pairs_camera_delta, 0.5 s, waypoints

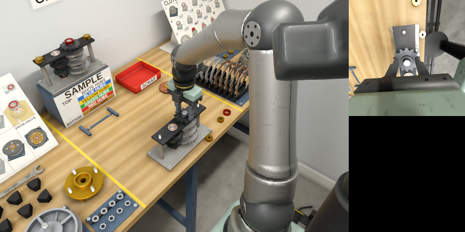R 36 -11 982, 4 71 70, 75 44 -49, 46. Base. Camera 816, -3 -72 -70

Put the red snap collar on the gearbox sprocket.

position x=+18 y=-30 z=+0 rotation rx=+0.1 ry=+0.0 rz=+0.3 | base forward=+0 left=+0 turn_left=+0.0
